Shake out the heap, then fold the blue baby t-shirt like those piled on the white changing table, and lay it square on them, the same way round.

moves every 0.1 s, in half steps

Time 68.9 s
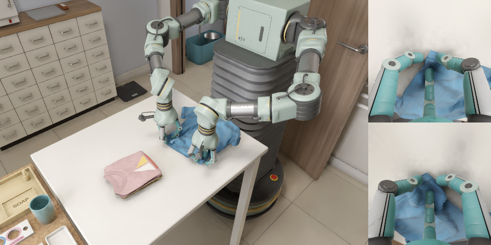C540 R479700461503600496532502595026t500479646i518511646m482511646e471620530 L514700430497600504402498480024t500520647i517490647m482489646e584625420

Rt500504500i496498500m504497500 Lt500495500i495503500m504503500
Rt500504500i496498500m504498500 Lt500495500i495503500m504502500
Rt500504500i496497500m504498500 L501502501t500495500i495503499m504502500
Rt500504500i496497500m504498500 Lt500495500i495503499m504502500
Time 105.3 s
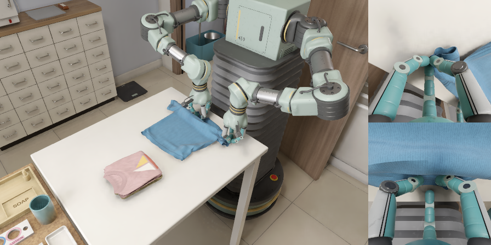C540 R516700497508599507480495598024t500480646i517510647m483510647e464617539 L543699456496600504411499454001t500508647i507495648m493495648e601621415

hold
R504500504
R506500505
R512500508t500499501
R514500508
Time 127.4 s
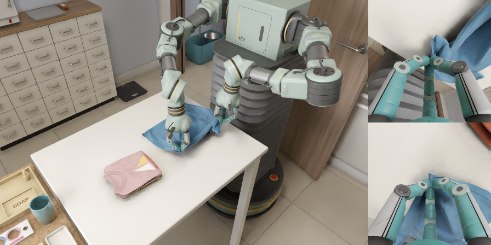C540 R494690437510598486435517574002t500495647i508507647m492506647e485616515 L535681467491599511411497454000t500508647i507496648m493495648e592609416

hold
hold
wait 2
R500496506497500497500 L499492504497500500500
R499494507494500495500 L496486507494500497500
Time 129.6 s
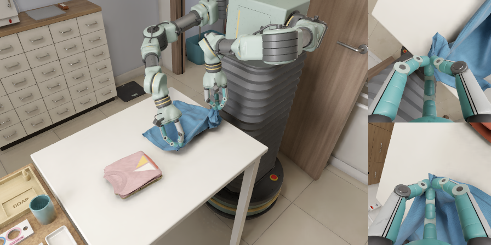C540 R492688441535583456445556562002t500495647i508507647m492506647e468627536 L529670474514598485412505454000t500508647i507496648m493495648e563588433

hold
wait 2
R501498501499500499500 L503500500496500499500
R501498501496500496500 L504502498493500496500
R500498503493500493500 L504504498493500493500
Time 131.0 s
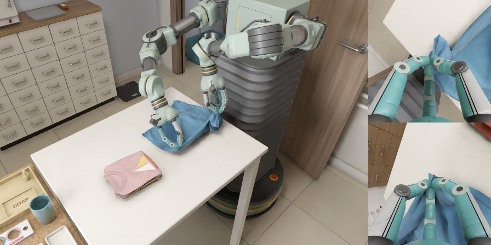C540 R491689441544572447452569554002t500495647i508507647m492507647e467636542 L530674473525593472412509453000t500508647i507496648m493495648e554587440

R500504506485500486500 L497516506485500489500
R499502504483500486500 L496518507484500488500
R497504506484500485500 L495518509487500488500
R497504506484500485500 L495520511488500489500
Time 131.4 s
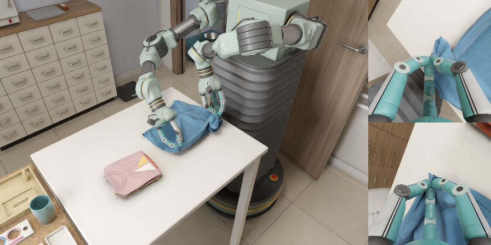C540 R491690441549563440458577547002t500495647i508507647m492507647e467642546 L529677473531588465413511452000t500508647i507496647m493495648e547588447

R496504507484500485500 L492522512490500490500
R499504507484500485500 L491522513490500490500
R496506510484502485500 L488522516491500492500
R496506510484502485500 L486520517493500493500
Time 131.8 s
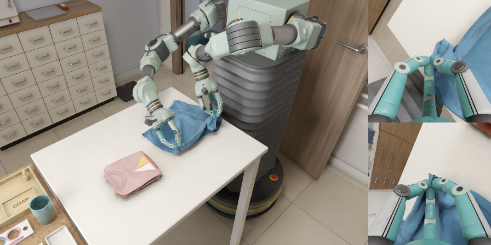C540 R491691442554553435465585540002t500495647i508508647m492507647e468648550 L528681475536584459414513451000t500508647i507496647m493495648e541591453

R493506510484502488500 L485520522494500495500
R493506510485500489500 L484520520
R493506510488500489500 L484520520
R493506510490500490500 L485518519
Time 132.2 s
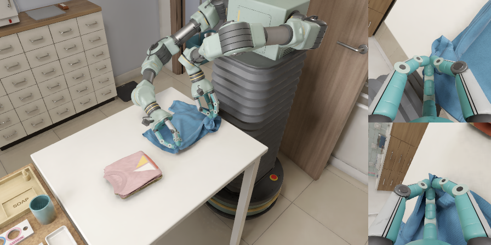C540 R489692444557544431471590533002t500495647i508508647m492507647e470654553 L525685479538582457414514451000t500508647i507496647m493495648e537594459

R496506510490500490500 L485518519
R496506510491500492500 L484516520
R496506510493500493500 L485516522
R496504510494500495500 L485516522
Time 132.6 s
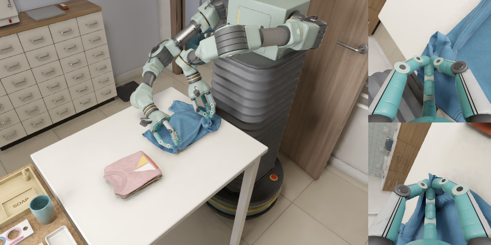C540 R488693445559537428476593528002t500495647i508508647m492507647e471658554 L522688482538582457414514451000t500508647i507496647m493495648e534598463

R496504510496500496500 L486514517
L492510512
R500500503499500499500 L496504507
hold
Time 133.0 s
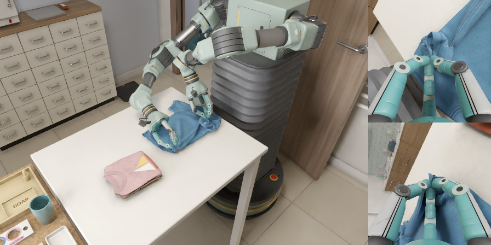C540 R487694446560534428477594526002t500495647i508508647m492507647e472659555 L520690484538582457414514451000t500508647i506496647m493495648e533600465

hold
hold
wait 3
L506498497
R504498498
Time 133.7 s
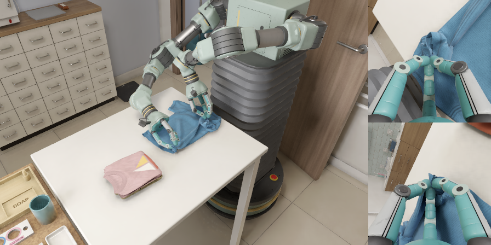C540 R487694446560534428478594526002t500495647i508508647m492507647e472659555 L520690485538582457414514451000t500508647i506496647m493495648e533600465

hold
hold
hold
hold
L500498503e500514497
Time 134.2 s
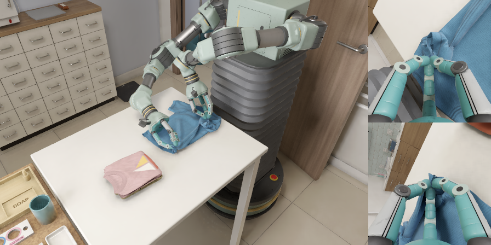C540 R487694446560534428478594526002t500495647i508508647m492507647e472659554 L520690484538582457414514451000t500508647i506496647m493495648e533600465

R503498503 L497500506e499522499
R502498504 L493504510e497530500
R500500506 L492506514e496534502
R499500504 L489508517
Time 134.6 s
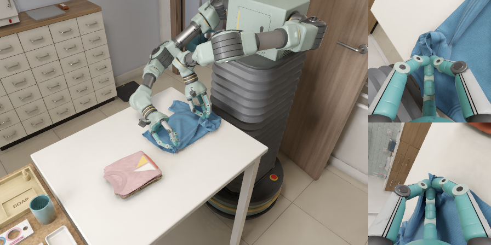C540 R486694446560534428478594526002t500495647i508508647m492507647e472660555 L519691486538582457414514451000t500508647i506496647m493495648e532604465

R499502504 L487510520
R500504506 L485512522
R499504507 L484512523e489530520
R499502507 L485510522e493536516
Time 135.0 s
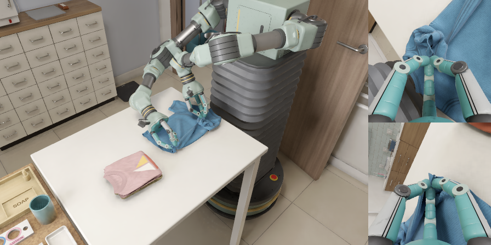C540 R486695447560534428478594526002t500495647i508508647m492507647e473659555 L516694489538582457414514451000t500508647i506496647m493495648e531607468

R497500506 L488508519e493534513
R499498504 L491506513e495524511
R500498503 L493502510e495514511
Le497510506
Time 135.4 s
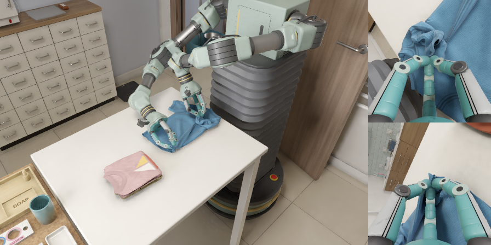C540 R485696448560534428478594526002t500495647i508508647m492507647e472659555 L514695492538582457414514451000t500508647i507496647m493495648e530611470

hold
hold
R501496501 L503498500
hold
hold
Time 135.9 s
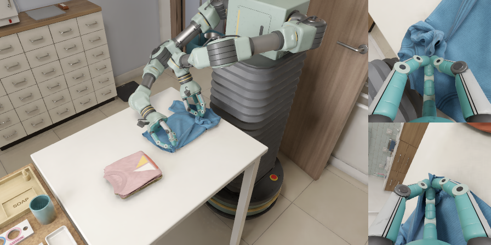C540 R485696448560534428478594526002t500495647i508508647m492507647e472660556 L514695492538582457414514451000t500508647i507496647m493495648e530611470

hold
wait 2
R508494500503500503500 L505490494
R513490498507500507500 L508484488
R515486495510500510500 L512478484501500501500
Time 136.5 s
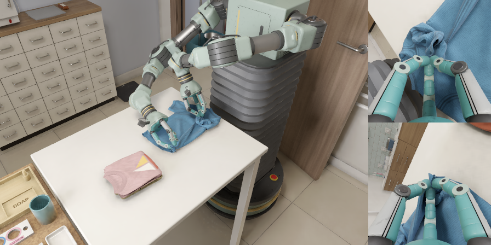C540 R486695448559537428476593528002t500495647i508508647m492507647e472659556 L514694491538582457414514451000t500508647i507496647m493495648e530611469

R517486494512500511500 L514476483503500503500
R520486494513500512500 L513474480504500504500
R520484494515500514500 L515472475504500504500
R520484494516500515500 L519470474506500505500
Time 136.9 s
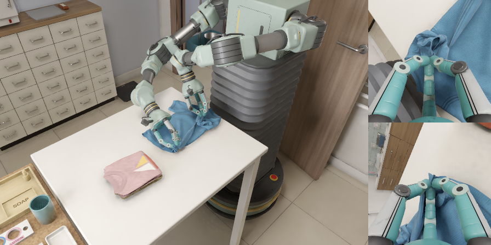C540 R488694446557546432470589535002t500495647i508508647m492507647e469655555 L516690488536584459414513451000t500508647i507496647m493495648e532607464

R518482492518500516500 L522468471506500505500
R520484491520500519500 L526466469509500508500
R520484491522500521500 L529464467510500510500
R521484489522500521500 L533464465513500512500
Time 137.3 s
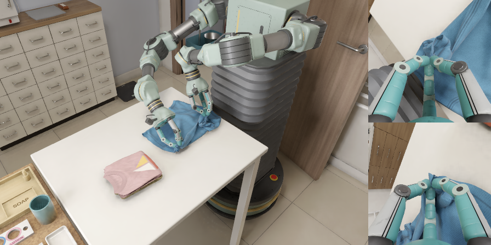C540 R491692445551559438461581545002t500495647i508508647m492507647e467647552 L519685483532587464413512452000t500508647i507496647m493495648e538603455

R520484491523498522500 L536462462515500514500
R518486490523498522500 L538462462518500516500
R518486490523500522500 L540464460519500518500
R515490490523500522500 L538470462519500518500
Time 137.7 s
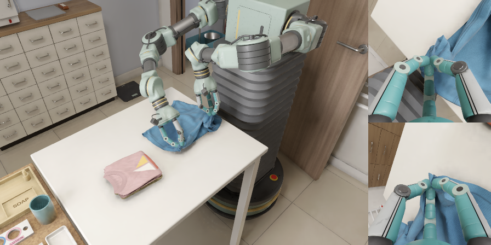C540 R493691443544572447452569555002t500495647i508508647m492507647e466638545 L525680476524593473412509453000t500508647i507496647m493495648e549599442

R514490491522500523500 L536476462519500518500
R512492493522500521500 L534486466518500516500e587522431
R512494493520500519500 L532494469516500515500e581532439
R512496493518500516500 L529502472515500514500
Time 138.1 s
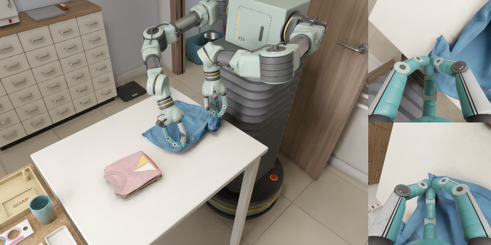C540 R494690442535583457445556563002t500495647i508507647m492506647e467629538 L530678470515597483411506454000t500508647i506496647m493495648e562601430

R511496494518500516500 L525504477513500512500
R508496494515500514500 L522508479512500511500
R507498496513500512500 L521510484510500510500
R507498496512500511500 L516510485510500510500
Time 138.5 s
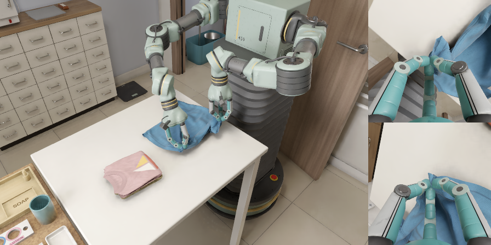C540 R495691441529589464441546567002t500495647i508507647m492506647e471624531 L533679467509599490411503454000t500508647i506496647m493495648e573606423

R508498497509500511500 L515510487509500508500
R506498500506500508500 L511508491
hold
R500498503501500501500
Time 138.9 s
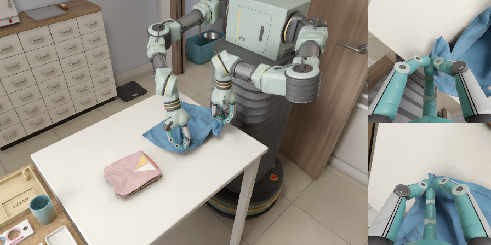C540 R496691440525591467440541568002t500495647i508507647m492506647e473622528 L535681465506600493411502454000t500508647i506496647m493495648e579609420

hold
hold
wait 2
L500496503
R502498504 L497496506501500501500
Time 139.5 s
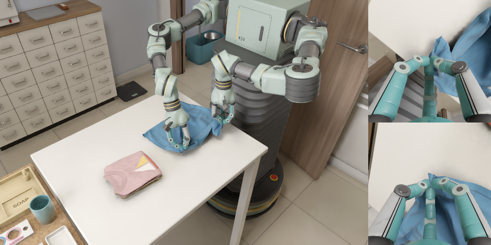C540 R496691440525591468440541569002t500495647i508507647m492506647e473622528 L534681465506600493411502454000t500508647i506496647m493495648e579609420

R500498506
hold
hold
hold
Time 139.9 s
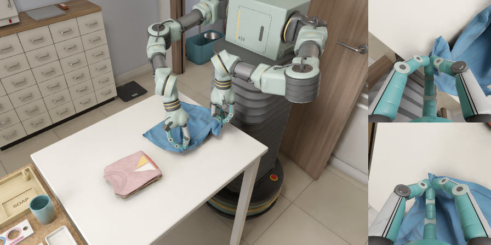C540 R496691440525591468440541569002t500495647i508507647m492506647e473622528 L534681465506600494411502454000t500508647i506496647m493495648e579609420

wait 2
R502496504497500497500 L499494507497500497500
R500494506494500495500 L495488509494500495500
R500494506493500493500 L491484513493500493500
R497494506491500492500 L488482513490500493500
